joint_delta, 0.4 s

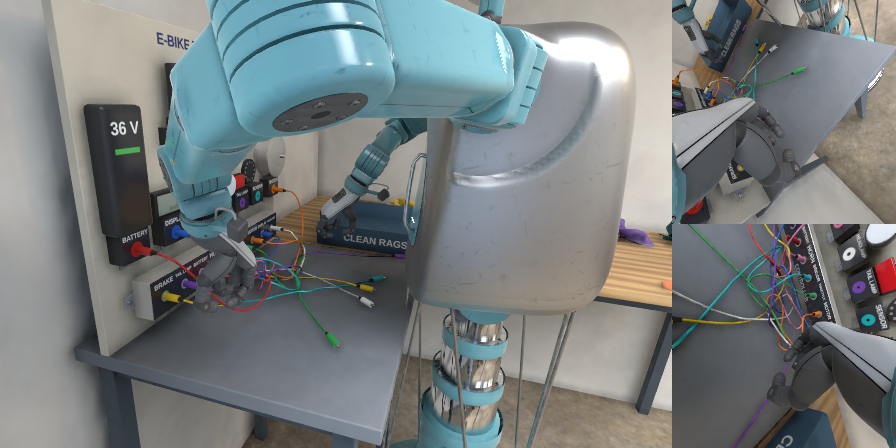R joints 72 54 -105 135 24 -74 61, 353 -196 84, -3 -28 -96, 87 47 -16, 12, tips 17 28 106, 17 66 108, 6 43 74. L joints 105 70 -123 116 96 -51 -63, 387 313 131, 18 28 -94, 13 94 31, 13, tips 18 -28 106, 18 -66 108, 6 -44 74. Torso joints 338. Base. Camera 92 743 429, 26 -92 -30, -96 -29 4

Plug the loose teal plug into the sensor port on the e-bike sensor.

R442418513516449306693501t501500500i500500500m500501499 L500500500499501500500499t500500500i500500500m500500500 B500500500
